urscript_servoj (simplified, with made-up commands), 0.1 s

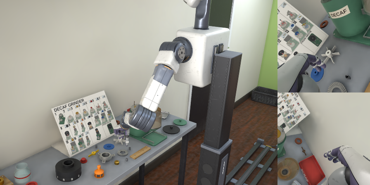R joints 5 53 2 126 62 -79 0, 450 -300 396, 0 0 -100, 87 50 0, 96, tips 15 -12 123, 21 106 124, 4 106 125, -13 107 122, -28 104 102. L joints -9 46 -39 103 15 -32 24, 364 223 82, 0 0 -100, -90 44 0, 75, tips 15 -2 124, 24 -92 125, 6 -92 125, -10 -40 66, -22 -39 60. Torso joints 921. Base. Camera -642 1353 961, 58 -73 -36, -77 -63 3
right: servoj([0.0804, 0.9188, 0.0367, 2.1964, 1.0783, -1.3838, -0.0012])
right: rq_move(0)
right: set_thumb([0.015, -0.012, 0.123])
right: set_index([0.021, 0.106, 0.124])
right: set_middle([0.004, 0.106, 0.125])
right: set_ring([-0.013, 0.107, 0.122])
right: set_little([-0.028, 0.104, 0.102])
left: servoj([-0.1502, 0.7965, -0.6720, 1.8060, 0.2577, -0.5658, 0.4166])
left: rq_move(57)
left: set_thumb([0.015, -0.002, 0.124])
left: set_index([0.024, -0.092, 0.125])
left: set_middle([0.006, -0.092, 0.125])
left: set_ring([-0.010, -0.040, 0.066])
left: set_little([-0.022, -0.039, 0.060])
set_torso([0.921])
set_base([0.000, 0.000, 0.0000])

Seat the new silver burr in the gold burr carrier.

right: servoj([0.0794, 0.9194, 0.0378, 2.1953, 1.0790, -1.3831, -0.0029])
left: servoj([-0.1646, 0.7601, -0.6732, 1.6768, 0.2330, -0.4517, 0.4043])
left: rq_move(54)
left: set_thumb([0.015, -0.001, 0.124])
left: set_little([-0.022, -0.039, 0.059])
set_base([0.000, 0.000, 0.0001])
